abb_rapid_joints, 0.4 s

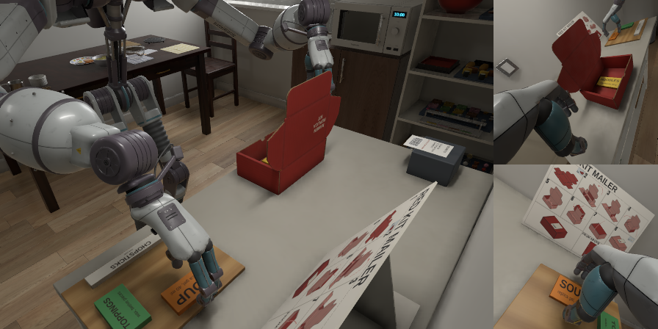R joints 80 50 -69 72 57 -50 30, 883 -427 51, -1 0 -100, 100 -5 -1, 75, tips 21 10 153, 30 106 155, 5 106 154. L joints 50 45 -21 108 59 -80 -3, 698 272 157, 0 1 -100, -82 57 1, 61, tips 21 -18 153, 30 -99 154, 6 -99 154. Torso joints 516. Base. Camera 1247 -659 565, -57 61 -54, 74 67 -2
T_ROB_R: MoveAbsJ [80.0,50.1,-69.1,72.0,56.7,-50.4,29.6], vmax, fine, tool0;
T_ROB_R: g_MoveTo 75.2;
T_ROB_R: Set_thumb [21.3,10.1,153.4];
T_ROB_R: Set_index [30.1,105.7,154.6];
T_ROB_R: Set_middle [5.5,105.6,154.3];
T_ROB_L: MoveAbsJ [49.7,44.7,-21.3,108.5,58.6,-80.4,-3.0], vmax, fine, tool0;
T_ROB_L: g_MoveTo 60.6;
T_ROB_L: Set_thumb [21.2,-17.7,153.1];
T_ROB_L: Set_index [29.6,-98.7,154.3];
T_ROB_L: Set_middle [5.9,-98.7,154.3];
Set_torso [516.1];
Set_base [0.0,0.0,0.0];

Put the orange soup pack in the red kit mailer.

T_ROB_R: MoveAbsJ [79.8,50.2,-69.1,72.3,56.4,-50.3,29.7], vmax, fine, tool0;
T_ROB_R: g_MoveTo 75.1;
T_ROB_R: Set_thumb [21.3,10.3,153.4];
T_ROB_R: Set_index [30.1,105.9,154.6];
T_ROB_R: Set_middle [5.5,105.8,154.4];
T_ROB_L: MoveAbsJ [49.6,44.7,-21.3,108.5,58.6,-80.4,-3.0], vmax, fine, tool0;
T_ROB_L: g_MoveTo 60.9;
T_ROB_L: Set_thumb [21.2,-17.5,153.1];
T_ROB_L: Set_index [29.6,-98.9,154.3];
T_ROB_L: Set_middle [6.0,-99.1,154.2];
Set_base [-0.1,0.1,0.0];
